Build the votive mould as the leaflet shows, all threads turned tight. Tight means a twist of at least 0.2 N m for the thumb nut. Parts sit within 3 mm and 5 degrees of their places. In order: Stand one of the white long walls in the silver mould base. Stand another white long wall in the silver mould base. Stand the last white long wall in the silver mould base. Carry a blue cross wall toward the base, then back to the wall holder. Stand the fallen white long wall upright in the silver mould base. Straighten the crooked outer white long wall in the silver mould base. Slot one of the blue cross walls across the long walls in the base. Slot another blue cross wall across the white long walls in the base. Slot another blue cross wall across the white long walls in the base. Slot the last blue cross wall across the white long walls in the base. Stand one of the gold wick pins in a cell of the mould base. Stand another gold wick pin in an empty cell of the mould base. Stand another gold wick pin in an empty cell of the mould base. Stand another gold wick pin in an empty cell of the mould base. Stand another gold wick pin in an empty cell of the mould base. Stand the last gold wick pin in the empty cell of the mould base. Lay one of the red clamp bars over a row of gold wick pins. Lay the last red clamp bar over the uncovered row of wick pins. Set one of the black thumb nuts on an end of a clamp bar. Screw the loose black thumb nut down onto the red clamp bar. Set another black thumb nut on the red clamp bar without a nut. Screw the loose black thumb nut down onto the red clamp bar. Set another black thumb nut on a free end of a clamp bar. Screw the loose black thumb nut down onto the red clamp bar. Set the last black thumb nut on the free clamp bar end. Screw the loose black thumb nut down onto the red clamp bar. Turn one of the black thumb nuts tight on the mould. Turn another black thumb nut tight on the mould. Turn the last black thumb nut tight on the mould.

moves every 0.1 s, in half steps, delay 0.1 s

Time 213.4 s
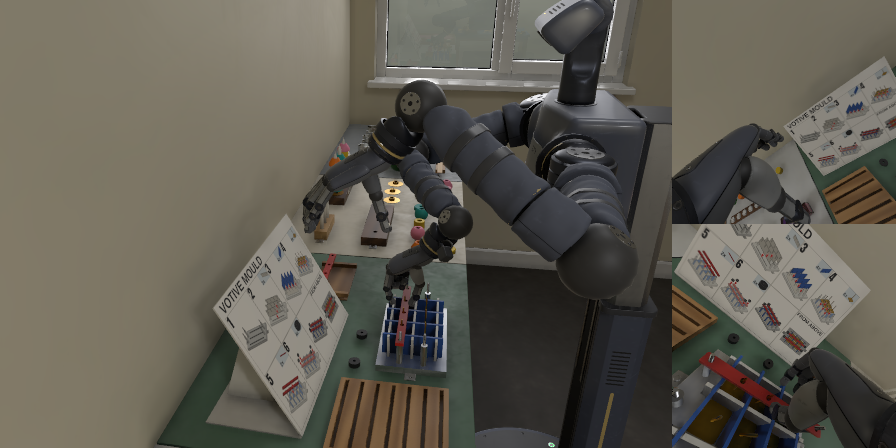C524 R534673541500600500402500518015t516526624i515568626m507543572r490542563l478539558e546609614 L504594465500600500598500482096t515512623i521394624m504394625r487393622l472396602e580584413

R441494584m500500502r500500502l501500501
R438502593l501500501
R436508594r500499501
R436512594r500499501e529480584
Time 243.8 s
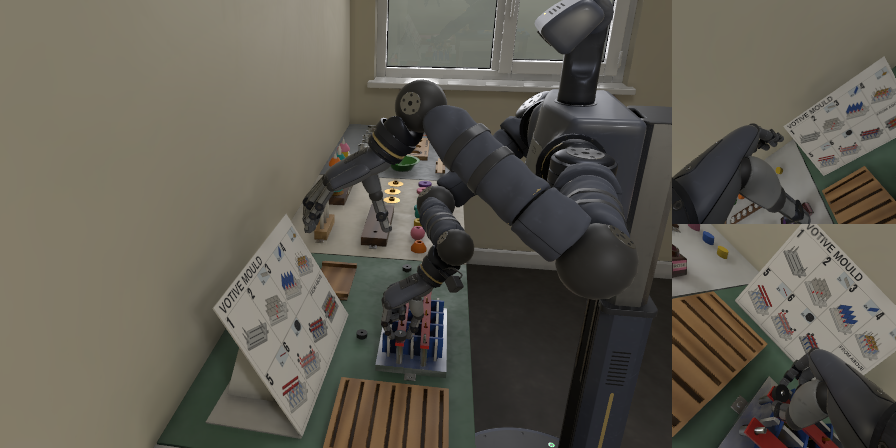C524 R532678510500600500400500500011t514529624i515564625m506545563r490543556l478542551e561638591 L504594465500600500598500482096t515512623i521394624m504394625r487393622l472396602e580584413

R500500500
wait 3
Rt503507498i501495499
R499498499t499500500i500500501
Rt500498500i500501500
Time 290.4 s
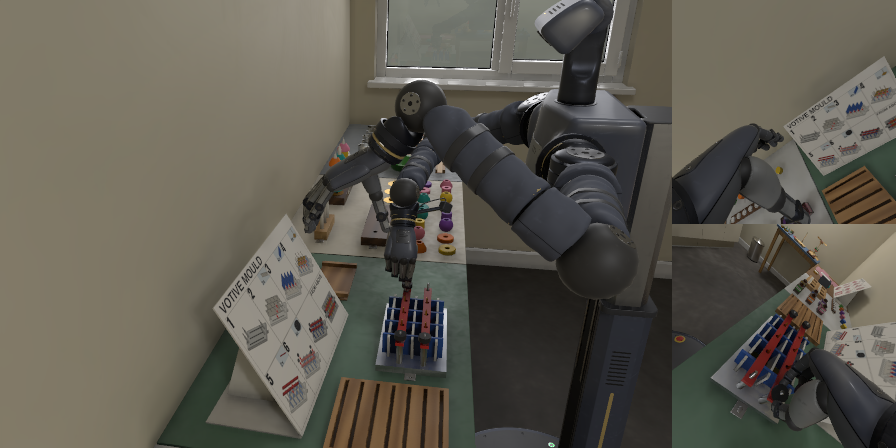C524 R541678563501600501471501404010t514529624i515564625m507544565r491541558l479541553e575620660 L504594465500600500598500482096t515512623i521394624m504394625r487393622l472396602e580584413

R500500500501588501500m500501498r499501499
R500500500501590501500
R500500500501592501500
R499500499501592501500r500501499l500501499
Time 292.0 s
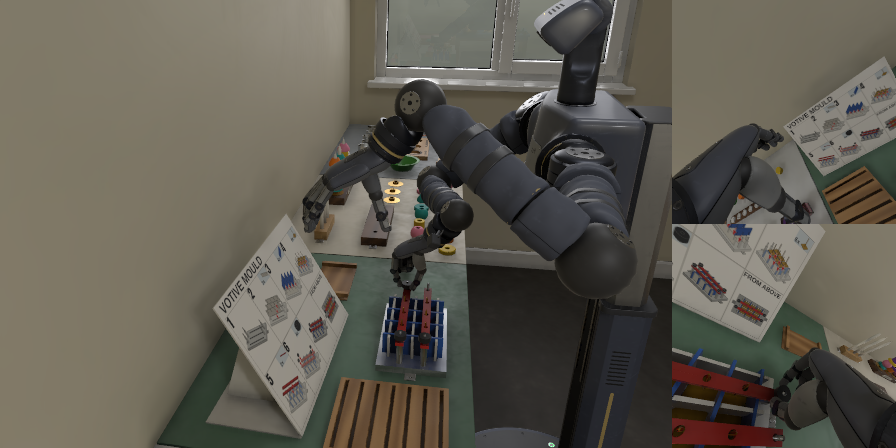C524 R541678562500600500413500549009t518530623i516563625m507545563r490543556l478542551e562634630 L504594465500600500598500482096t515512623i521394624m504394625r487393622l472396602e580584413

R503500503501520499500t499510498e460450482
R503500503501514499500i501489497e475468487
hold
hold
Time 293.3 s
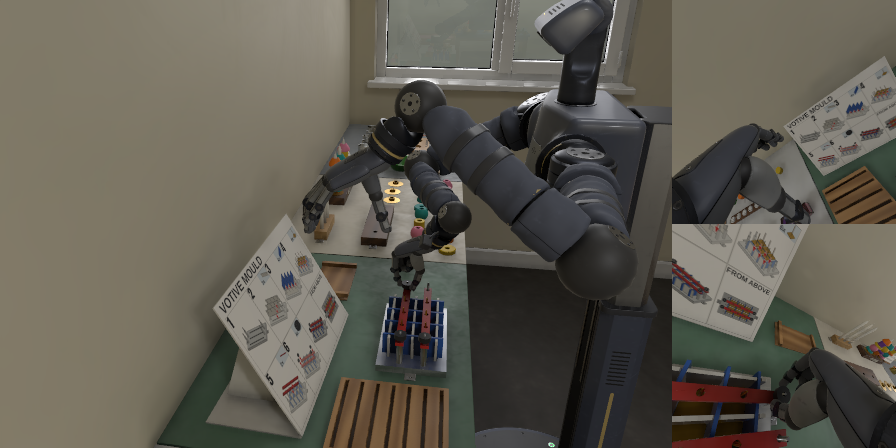C524 R541678563500600500418500557011t517528624i516564626m507545563r490543556l478542551e556626628 L504594465500600500598500482096t515512623i521394624m504394625r487393622l472396602e580584413

Rt499497500i499503500
Rt499496500i499505500m500499503r500499502l500499501
Rm500499506r500500504l501497503
Rt499498500m500498507r500499504l500499504
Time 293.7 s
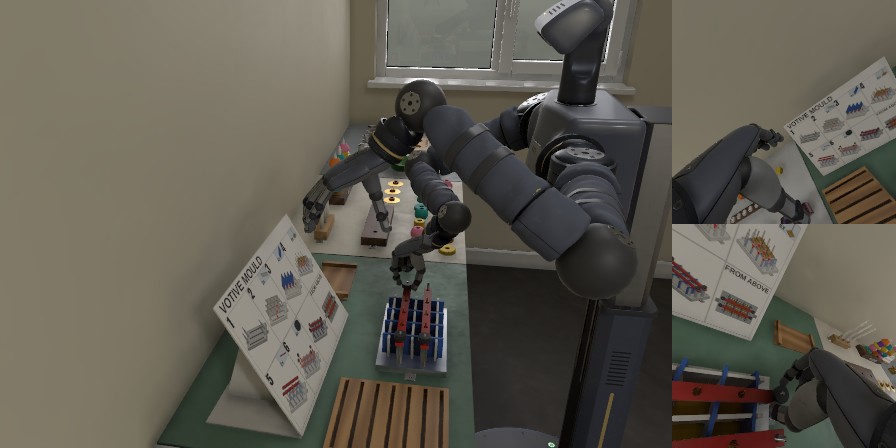C524 R541678563500600501418500558018t516524624i515569626m507544565r490542557l478542551e556626628 L504594465500600500598500482096t515512623i521394624m504394625r487393622l472396602e580584413

Ri500501500m500499506r500498506l501498504
Rm500500505r500498505l500499506
Rm500500502r500499504
Rm499500502
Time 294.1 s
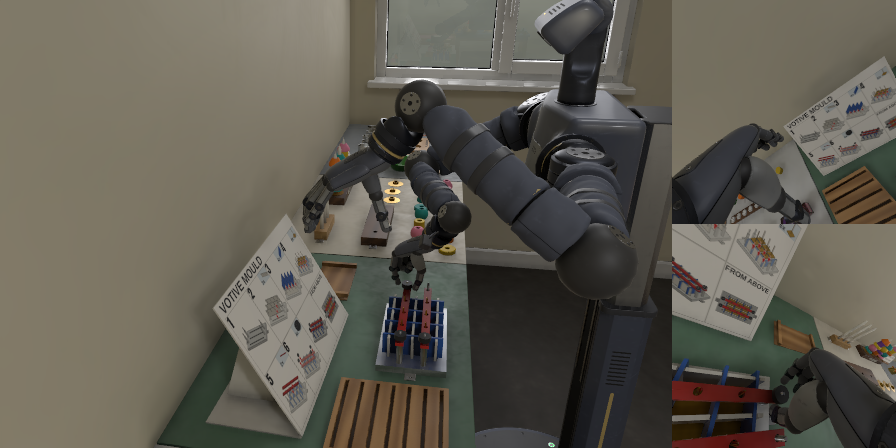C524 R541678563500600501418500557019t515523624i515571626m507543572r490540564l478539557e556626628 L504594465500600500598500482096t515512623i521394624m504394625r487393622l472396602e580584413

R501490499r500500502e493488498
R500478500e485472498
R501470507500496500500t500498500i500503500m500501501e478454506
R502472517500486500500e484450525
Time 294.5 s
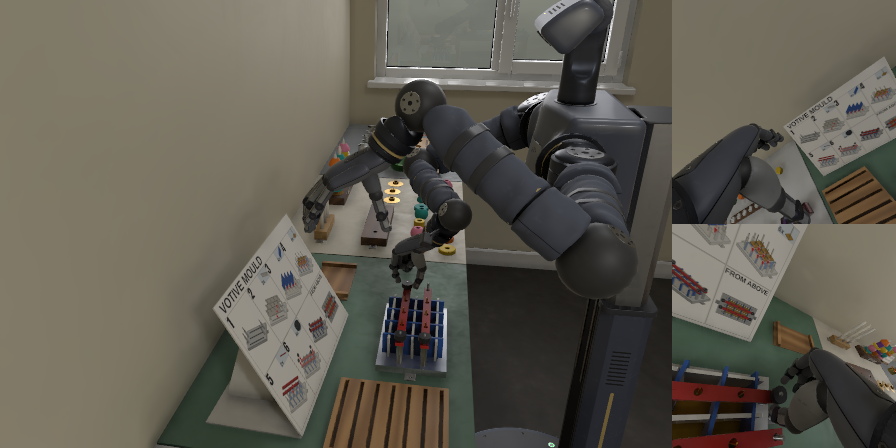C524 R541675563500600500418500557019t515523624i515571626m506543574r490540566l478539559e554621628 L504594465500600500598500482096t515512623i521394624m504394625r487393622l472396602e580584413

R505482541500472500500l501500500e502452560
R507498571500458500500t500499500e528452604
R510512595500446500500e554442636
R512520607499438499500e585434649
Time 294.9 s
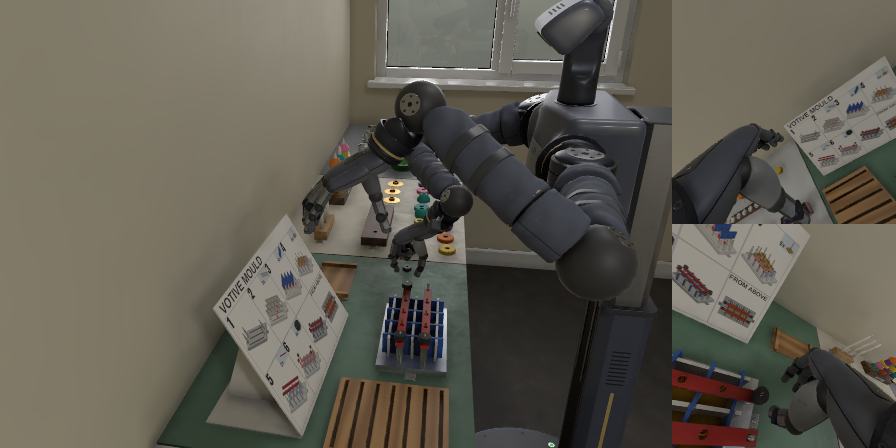C524 R542673574500600501407500536023t515521624i515574626m506544574r490540566l479539559e559610648 L504594465500600500598500482096t515512623i521394624m504394625r487393622l472396602e580584413

R512526610499436499500e613430651
R512528607500434500500e635434637
R514532606500434500500e651448612
R514536606499434499500e659470586
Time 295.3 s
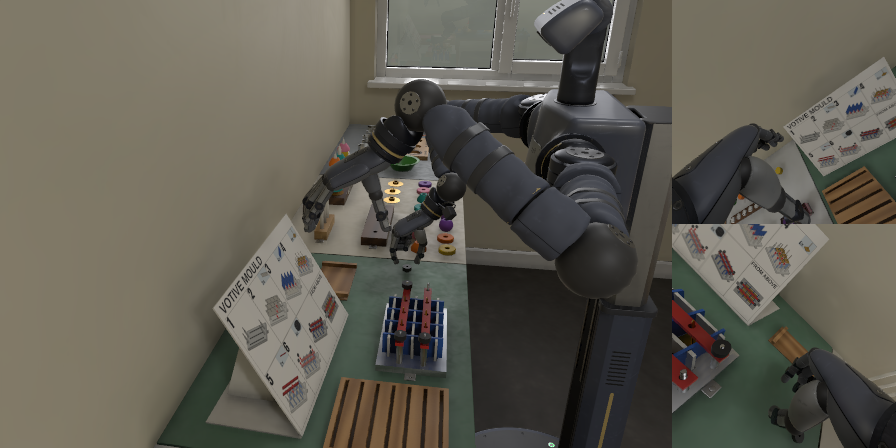C524 R545678597500600501401500489023t515521624i515574626m506544574r490540566l479539559e586597675 L504594466500600500598500482096t515512623i521394624m504394625r487393622l472396602e580584413

R511540600499438499500e638480559
R508540584497446500500e596486532
R502538557499460501500e549498513
R500534527499476501500e515508502
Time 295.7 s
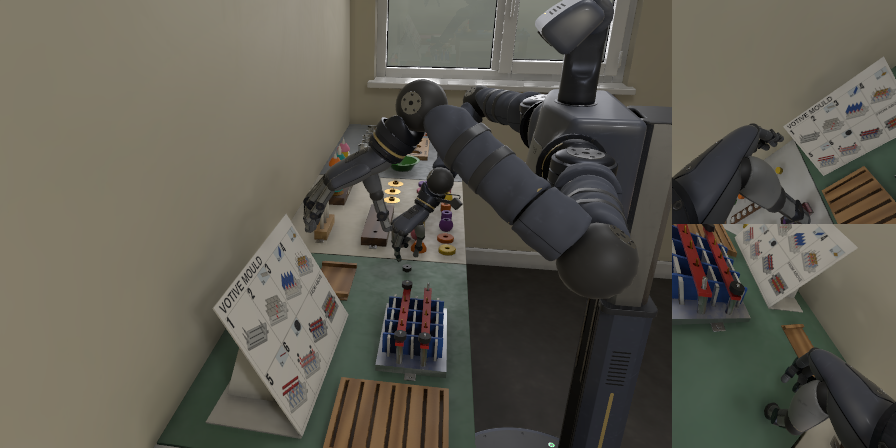C524 R548686616500600500414500449023t515521624i515574626m506544574r490540566l479539559e608594683 L504594466500600500598500482096t515512623i521394624m504394625r487393622l472396602e580584413

R498524507500488500500e501514499
Re500508500
R501502499
hold
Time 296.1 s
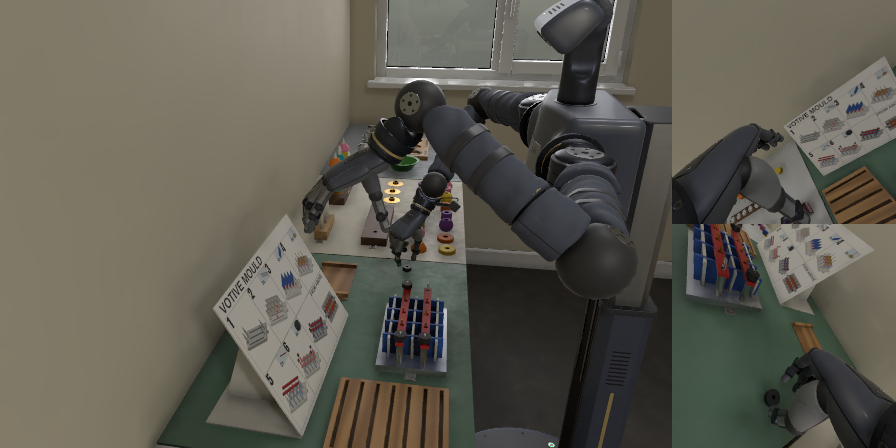C524 R548691618500600500418500443023t515521624i515574626m506544574r490540566l479539559e608596683 L504594465500600500598500482096t515512623i521394624m504394625r487393622l472396602e580584413

hold
R500512500
R500524500t500504500i500495500
R500528500t500505500i500494500
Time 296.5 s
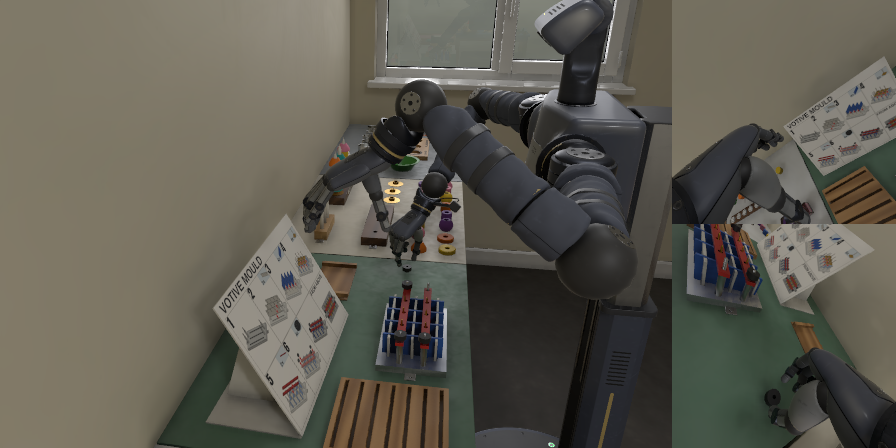C524 R548692618500600500418500443023t515521624i515573626m506544574r490540566l479539559e607597683 L504594465500600500598500482096t515512623i521394624m504394625r487393622l472396602e580584413

R500526500t500505500i500494500
R503516500t500504500i500494500
R501506499t500504500i500494500
Rt499504500i500493500
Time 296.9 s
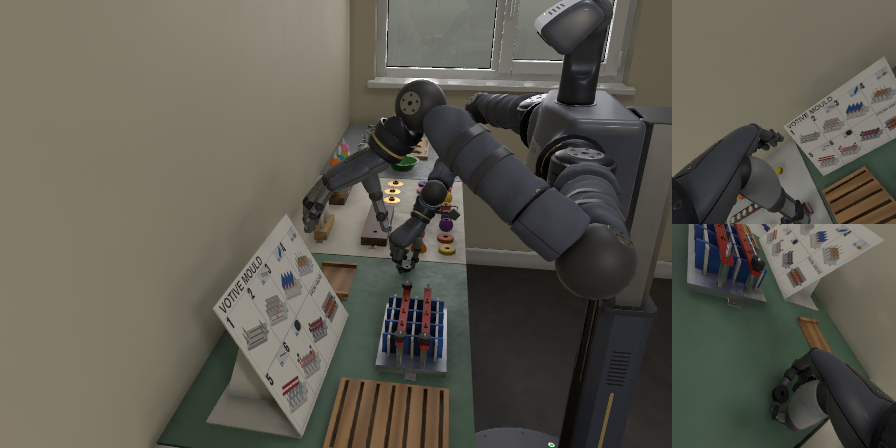C524 R548696618500600500418500443013t515527624i515566626m506544574r490540566l479539559e607600682 L504594465500600500598500482096t515512623i521394624m504394625r487393622l472396602e580584413

Rt499500500i500497499
Rt501504499i501494498m500500499r500500499
Rt501509498i501490497m500500497r500500497l500500498
R500498500i501492498
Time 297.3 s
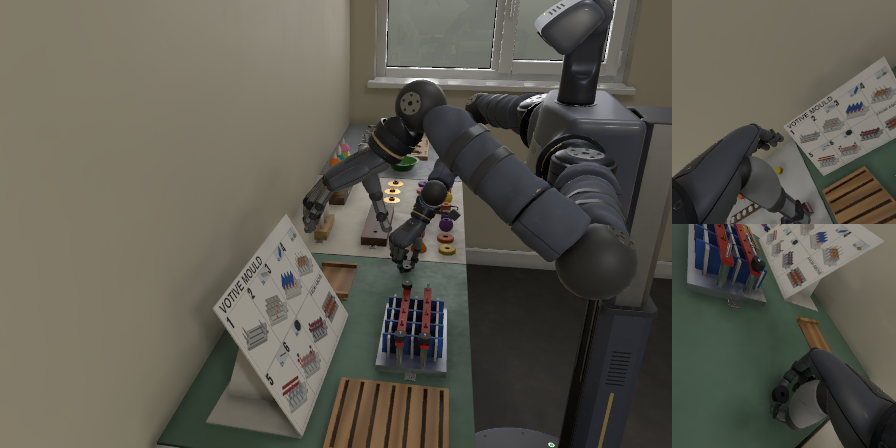C524 R548697618500600500418500443012t515527625i515563625m506544574r490540566l479539559e606600682 L504594465500600500598500482096t515512623i521394624m504394625r487393622l472396602e580584413

R500488500500498500500t501510498i501491498m500500497r500500497l501500497
R500474492500494500500m500500497r500500497
R503460468500484500500m500500497l501501498
R506452441500474500500m500500497r500500497l500500498
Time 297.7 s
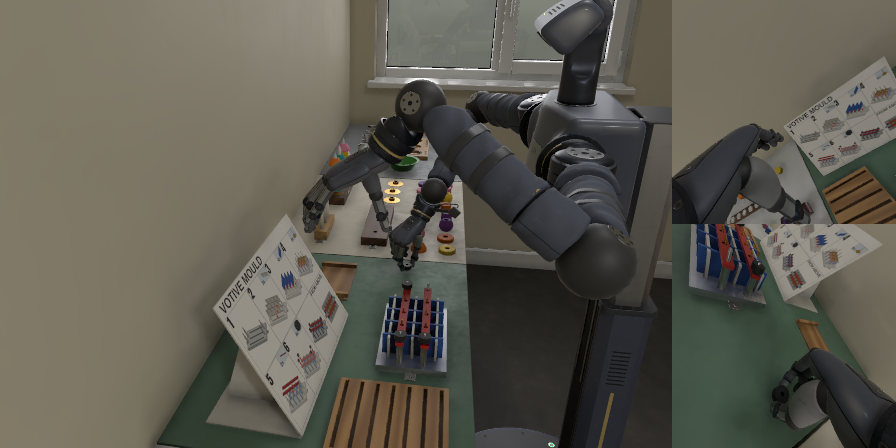C524 R548693616500600500420500440011t515527625i515563626m506544570r490540562l479539556e605597683 L504594466500600500598500482096t515512623i521394624m504394625r487393622l472396602e580584413

R509446417500466500500
R510446406500462500500m500500497r500500497l500500498e443484484
R511450401500462500500e434494473
R513452400500462500500m500500497r500501498l500501498e420486464
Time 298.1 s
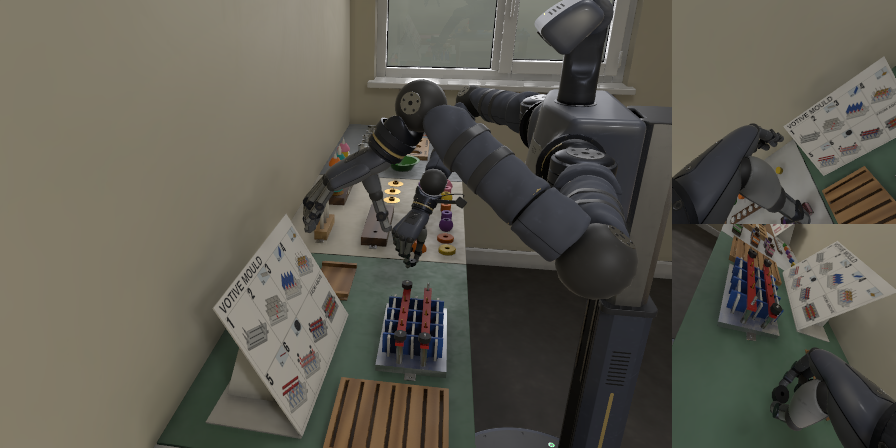C524 R550682599500600500437500422011t515527625i515563626m506544567r491540559l479539554e594594679 L504594465500600500598500482096t515512623i521394624m504394625r487393622l472396602e580584413

R513452397500462500500e410478457
R513454397500462500500m500500497r499501498
R512460399499462499500
R511464401499464499500m500501499r499501499l500501499
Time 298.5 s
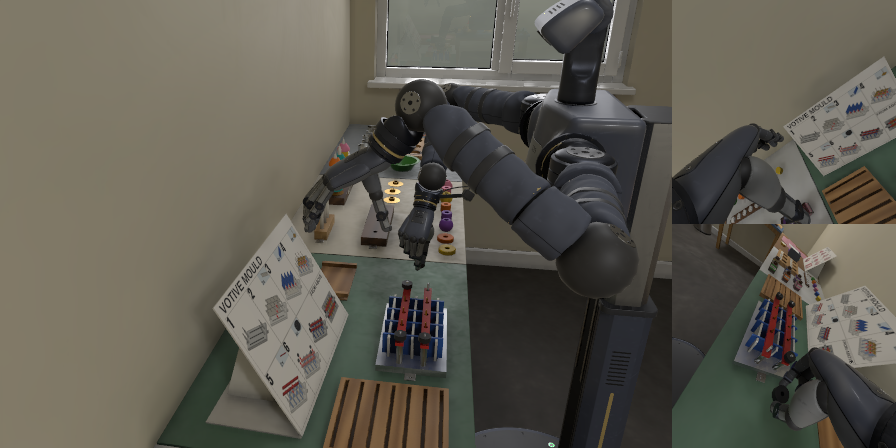C524 R552672577500600501462500408011t515527625i515563626m506544563r490541557l479540552e574588668 L504594466500600500598500482096t515512623i521394624m504394625r487393622l472396602e580584413

R509476417500472500500
R508492440500478500500
R505508469499486501500r500502499
R502518490497494500500
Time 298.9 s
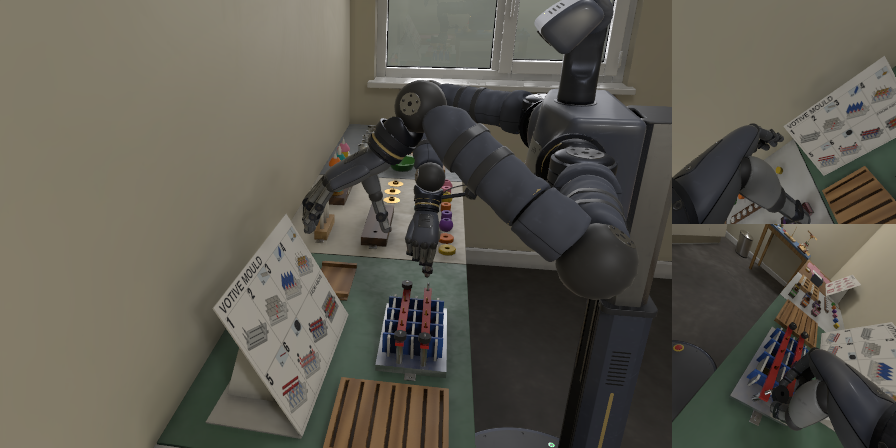C524 R554668561500600501481501402012t515527625i515563626m506545563r490542556l478541551e562586656 L504594465500600500598500482096t515512623i521394624m504394625r487393622l472396602e580584413

R500516500499498499500
hold
hold
hold
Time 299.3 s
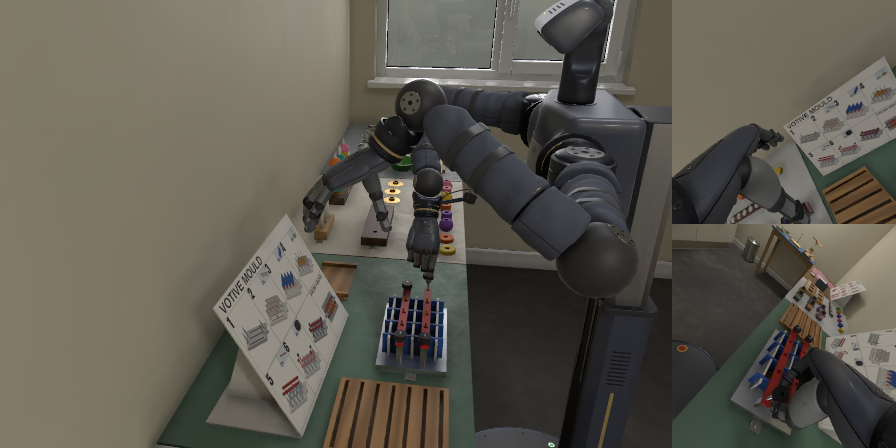C524 R554671561500600500483500402012t515527625i515563626m506545563r490543556l478541551e561587656 L504594466500600500598500482096t515512623i521394624m504394625r487393622l472396602e580584413

R501502501
R501506501
R503510500
R501512499
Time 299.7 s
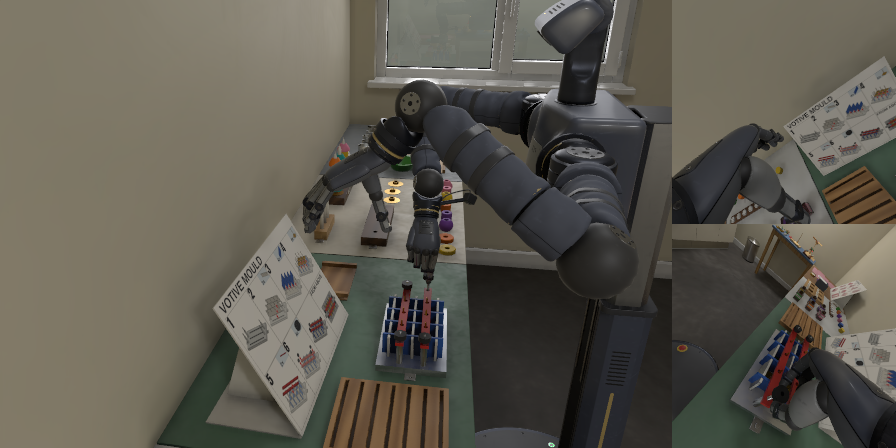C524 R554672561500600500483500402012t515527625i515563626m506545563r490543556l478541551e561588656 L504594465500600500598500482096t515512623i521394624m504394625r487393622l472396602e580584413

R500510500
R500510500
R500510500
R500512500
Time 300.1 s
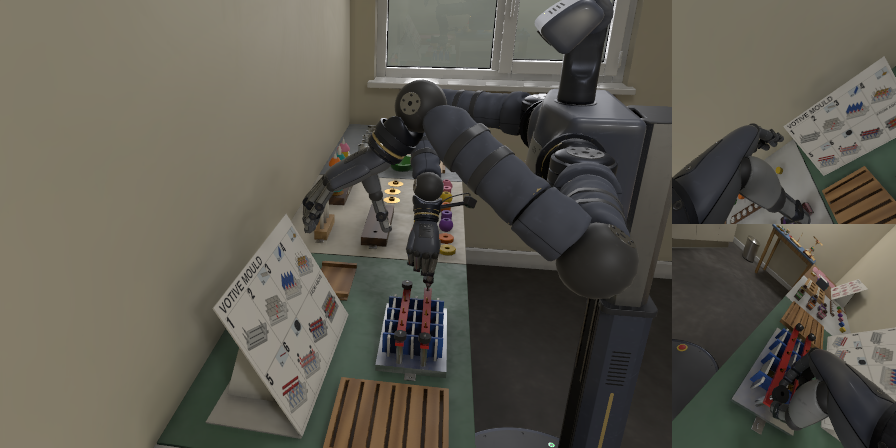C524 R554674560500600500483500402012t515527625i515563626m506545563r490543556l478541551e561590656 L504594465500600500598500482096t515512623i521394624m504394625r487393622l472396602e580584413

R501512501
R501512501
R500510500
R500506500
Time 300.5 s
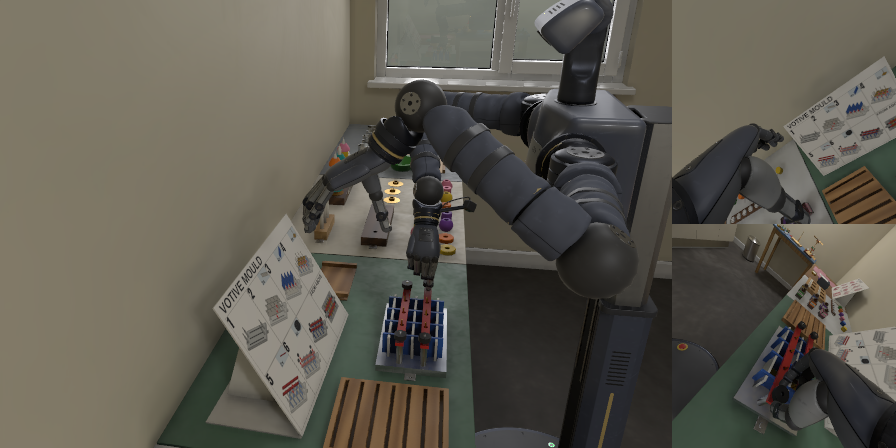C524 R554677561500600500483500402012t515527625i515563626m506545563r490543556l478541551e561592655 L504594465500600500598500482096t515512623i521394624m504394625r487393622l472396602e580584413

R500504500
Re499500499
hold
hold
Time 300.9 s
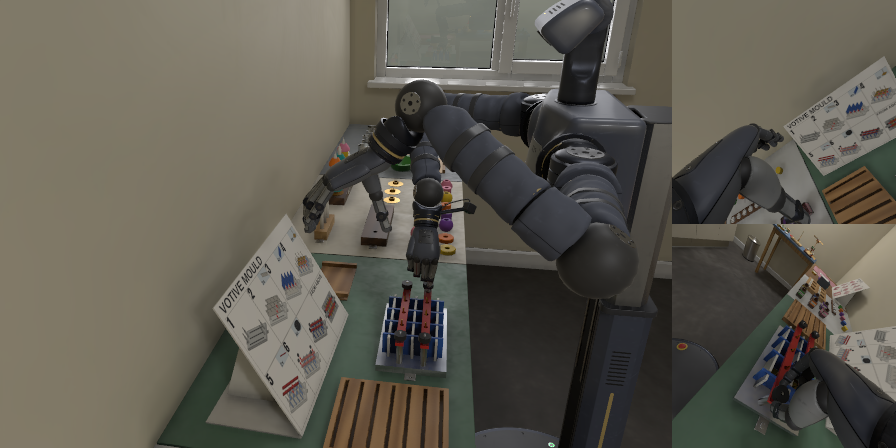C524 R554677560500600500483500402012t515528625i515563626m506545563r490543556l478541551e561593655 L504594465500600500598500482096t515512623i521394624m504394625r487393622l472396602e580584413

Rt501508498i501493498
R500500500t501503499i501497499
Rt500499500i500501500
Rt500498500i500502500
Rt500497500i499503500
Rt500496500i500504500
Rt500492500i500510500m500498503r500498504l500500502
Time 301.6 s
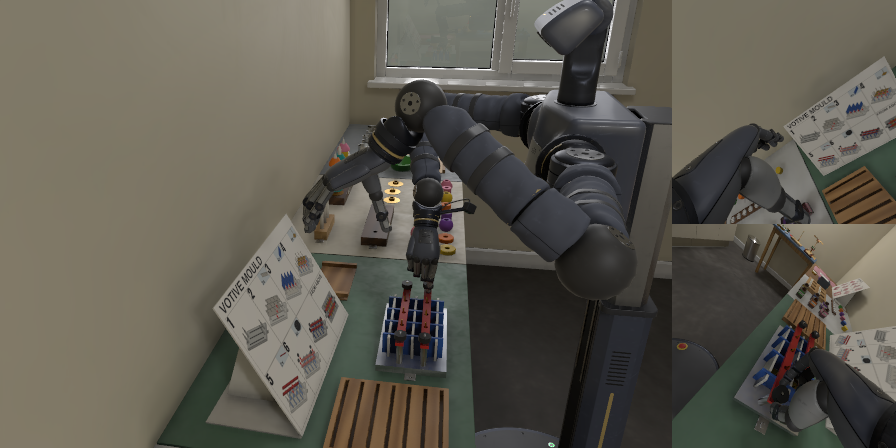C524 R554677560500600500483500402016t515525624i515566626m506545563r490543556l478541551e561592655 L504594465500600500598500482096t515512623i521394624m504394625r487393622l472396602e580584413

Rt500495500i500508500m500499503r500499503l500499503
Rm500498508r500498507l501498506
Rm500499507r500500504
Rm500500506r500500504l500500503
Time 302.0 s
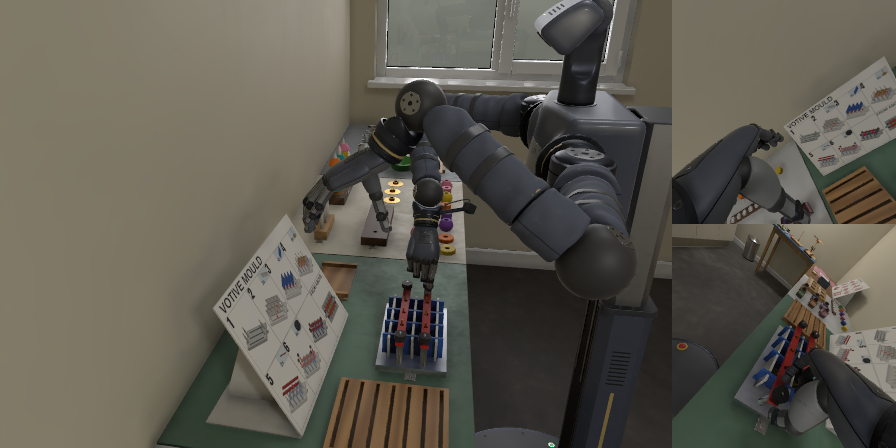C524 R554677560500600500483500402025t515519624i515575626m506543569r490541561l479540556e561593655 L504594465500600500598500482096t515512623i521394624m504394625r487393622l472396602e580584413

Rm500501503r500500502l500500502
R500498500i500499500m500501502r500500502l500500502
hold
R499500501r500499501
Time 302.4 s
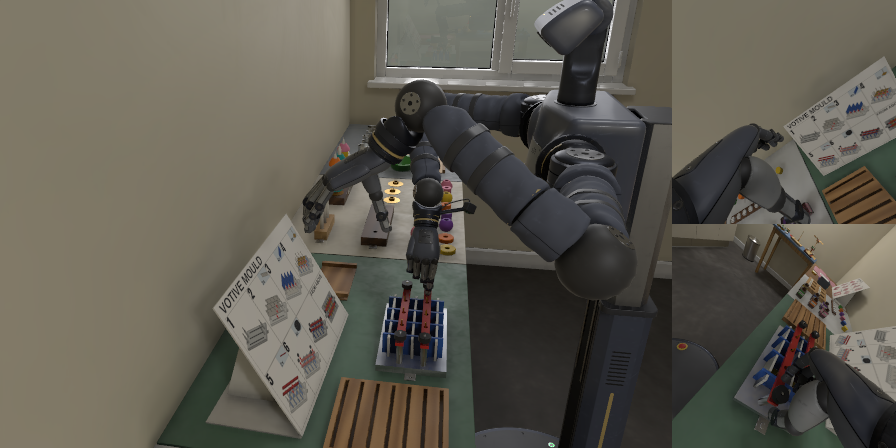C524 R554677560500600500483500402025t515519624i515575626m506544574r490542564l478539559e561592655 L504594465500600500598500482096t515512623i521394624m504394625r487393622l472396602e580584413

R501500507r500499501
R502496514
R503496513499500501500r500499501
hold
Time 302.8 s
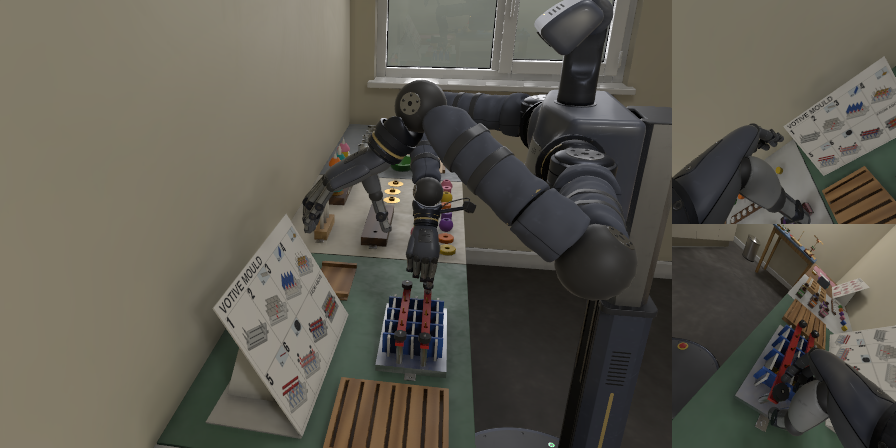C524 R554677562500600500482500402025t515519624i515574626m506544574r490541565l478539559e562591657 L504594465500600500598500482096t515512623i521394624m504394625r487393622l472396602e580584413

hold
hold
R487500512
R477498528
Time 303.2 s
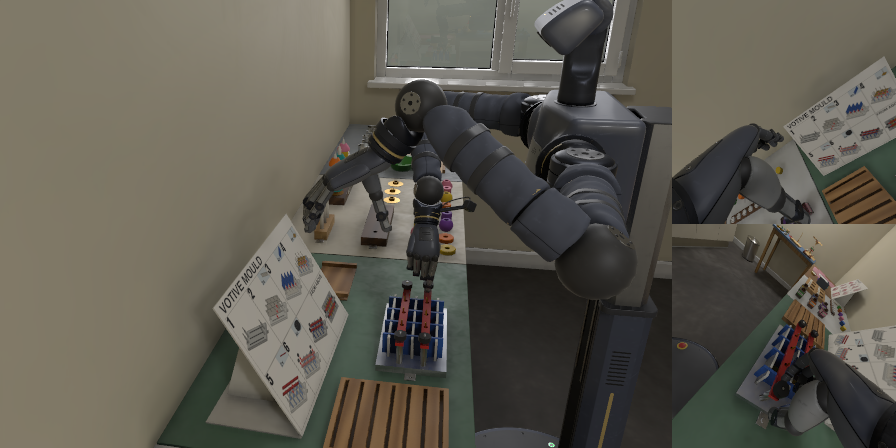C524 R554677563500600500483500402025t515519624i515574626m506544574r490540566l478539559e563591657 L504594465500600500598500482096t515512623i521394624m504394625r487393622l472396602e580584413

R484498539
R501498540
R521498532i501496499e528504531
R536498519e531522532 Le500498500
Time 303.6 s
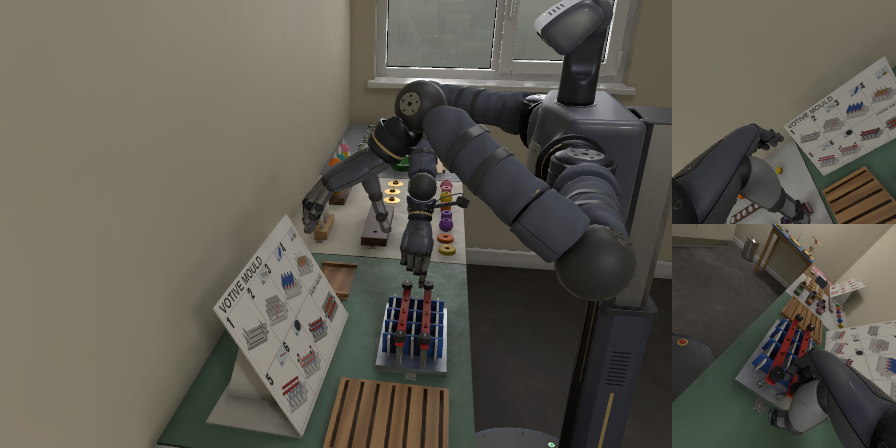C524 R552676570499600500482499402027t515519624i514578626m506544574r490540566l478539559e567586662 L504594465500600500598500482096t515512623i521394624m504394625r487393622l472396602e580584413

R544500498i502495499
R542500478i502498500
R523502463i501502500
R500504457i500504501
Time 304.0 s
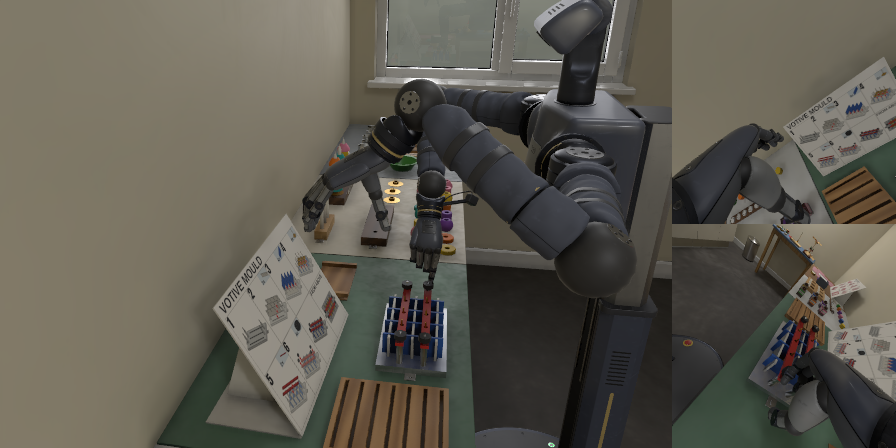C524 R559676569500600499482499402023t515519624i516569624m506544574r490540566l478539559e569593663 L504594466500600500598500482096t515512623i521394624m504394625r487393622l472396602e580584413

R479504468
R464502481i499507501
R457500503i498507501
R462500520
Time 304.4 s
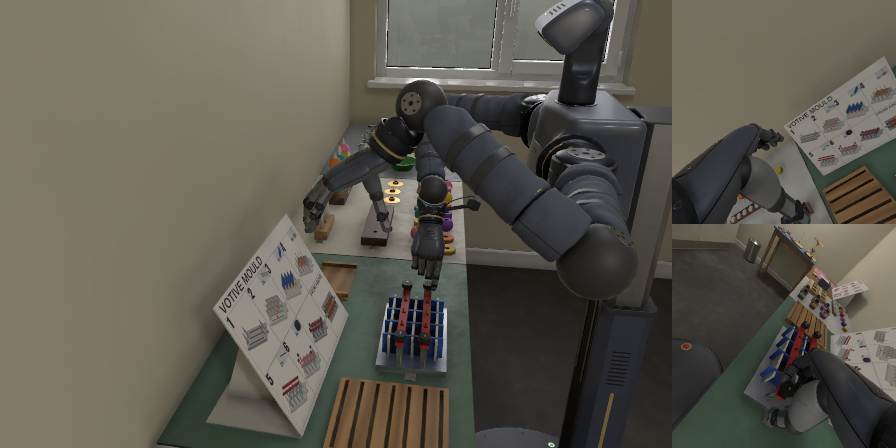C524 R555677563500600500483500401026t515519624i516576625m506544574r490540566l478539559e564592659 L504594465500600500598500482096t515512623i521394624m504394625r487393622l472396602e580584413

R481498533
R502498538i499498500
R522498531i500497500
R536498519i501494499
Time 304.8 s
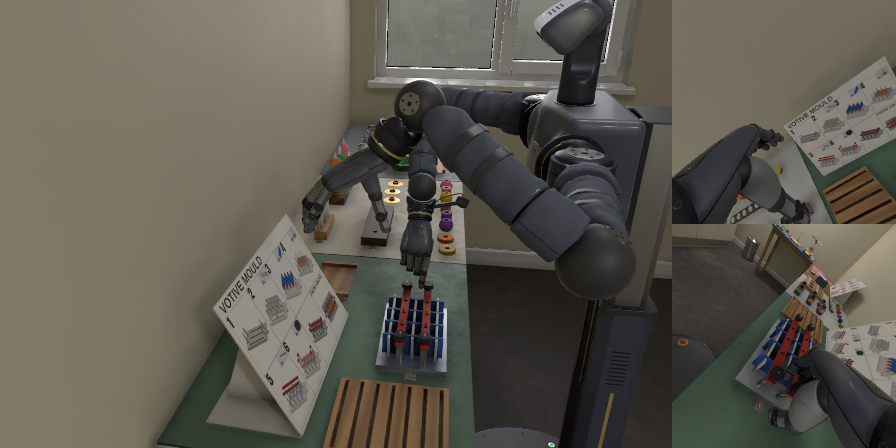C524 R552676570500600500482499402028t515519624i513579626m506544574r490540566l478539559e568588663 L504594465500600500598500482096t515512623i521394624m504394625r487393622l472396602e580584413

R541500498i502494499
R547500477i502495499
R528502462
R504504456i500505501
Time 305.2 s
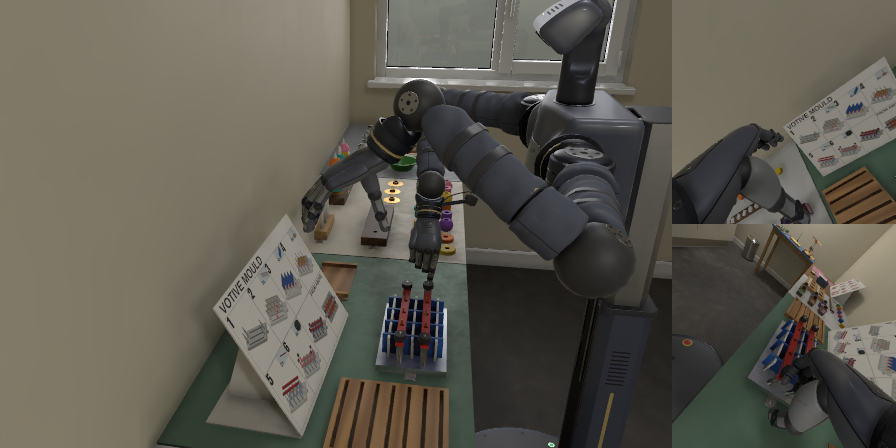C524 R559676570500600499482499402022t515519624i515569624m506544574r490540566l478539559e569594664 L504594466500600500598500482096t515512623i521394624m504394625r487393622l472396602e580584413

R478504466i500507502
R464502481i499507502e473488473
R457500503i499507501e484474485
R462500520i498502500e496468498
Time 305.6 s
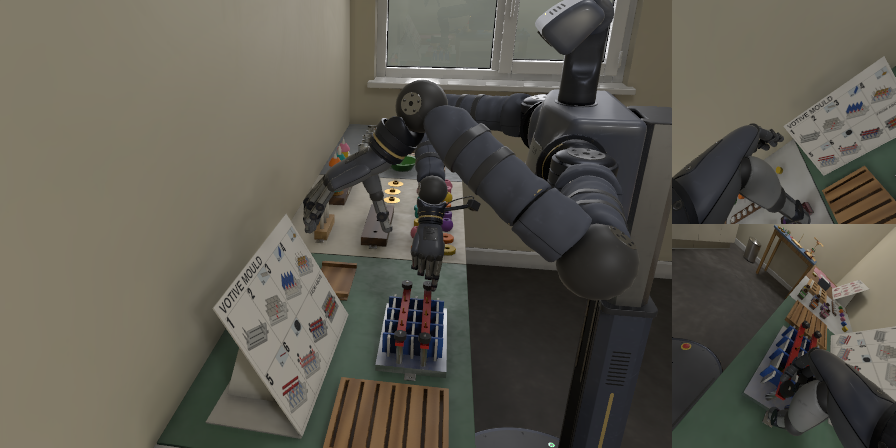C524 R555677564500600500483500401026t515519624i516577626m506544574r490540566l478539559e564592659 L504594465500600500598500482096t515512623i521394624m504394625r487393622l472396602e580584413

R483498532i499499499e509470513
R502496536i499497499e519478521
R521498530i500496500e524494524
R536498519i501494500
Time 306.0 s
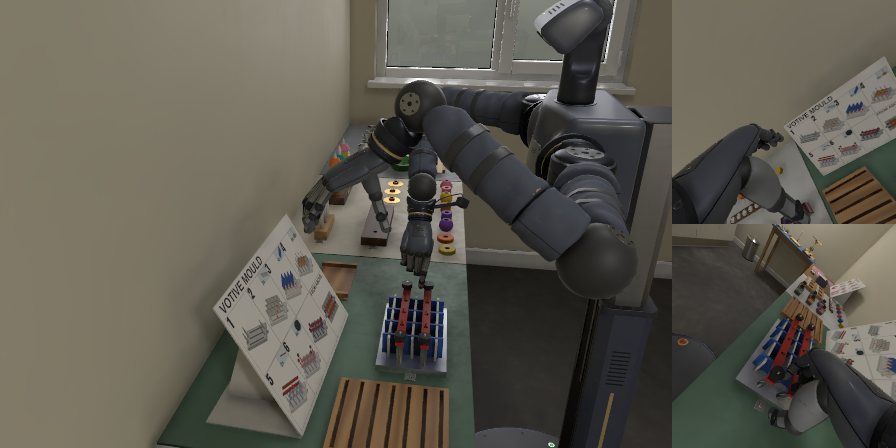C524 R552676570500600500482499402028t515519624i513580625m506544574r490540566l478539559e567588662 L504594465500600500598500482096t515512623i521394624m504394625r487393622l472396602e580584413

R543500500i502494500
R547502477i502495500
R526502463i501502500
R504504456i501505501
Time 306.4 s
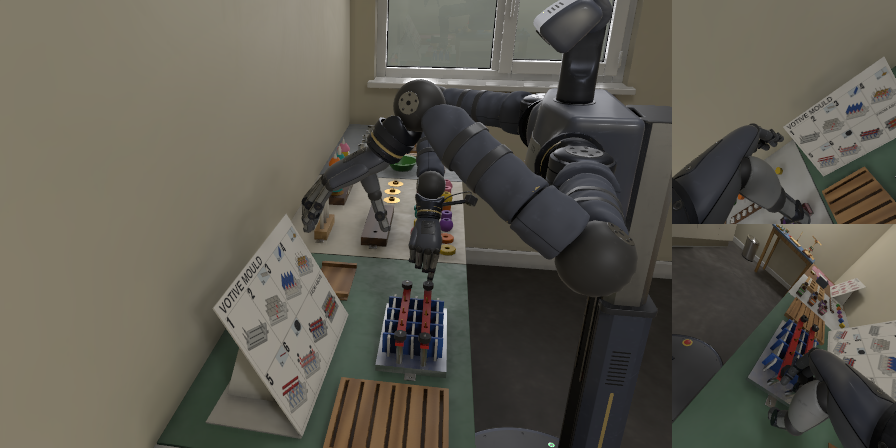C524 R559676570500600499482499402022t515519624i516568625m506544574r490540566l478539559e569593664 L504594466500600500598500482096t515512623i521394624m504394625r487393622l472396602e580584413

R479504465i500507501
R463504479i499509501
R456500502i498508500
R462500520
